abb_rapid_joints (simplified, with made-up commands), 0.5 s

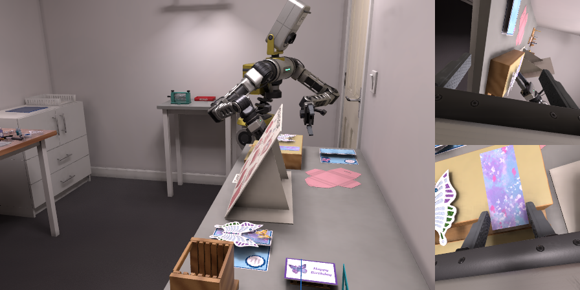R joints -40 39 68 102 -97 85 -50, 245 -572 77, 58 16 -80, 27 -96 0, 58. L joints 55 15 -99 119 -8 -45 -27, 305 -179 91, 39 -86 -34, 9 -33 94, 110. Torso joints 404. Base. Camera 757 -1913 488, -48 83 -28, 87 49 -2
T_ROB_R: MoveAbsJ [-39.5,38.9,67.5,101.7,-96.7,85.2,-49.6], v10, fine, tool0;
T_ROB_R: g_MoveTo 57.7;
T_ROB_L: MoveAbsJ [55.2,15.0,-99.0,118.8,-7.6,-45.1,-26.6], v10, fine, tool0;
T_ROB_L: g_MoveTo 109.5;
Set_torso [403.5];
Set_base [0.0,0.0,0.0];

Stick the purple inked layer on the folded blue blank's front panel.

T_ROB_R: MoveAbsJ [-39.9,39.5,68.7,102.2,-96.1,86.1,-48.6], v20, fine, tool0;
T_ROB_R: g_MoveTo 54.8;
Set_base [0.1,-0.1,0.0];
